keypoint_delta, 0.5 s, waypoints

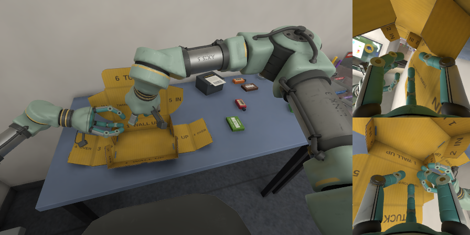R -123 350 396, -32 86 41, -94 -24 -23, 30, tips 0 -23 147, 19 11 146, -21 11 147. L -204 415 411, 92 34 18, -39 77 50, 37, tips 0 28 147, 23 -13 147, -22 -13 146. Base. Camera 520, 0 68 73, 100 0 0

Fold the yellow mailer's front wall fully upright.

R590533463538510485535524488t500500500i499501500m500500500 L500517502500505501504487493t500515502i500500500m500499500 B500500500
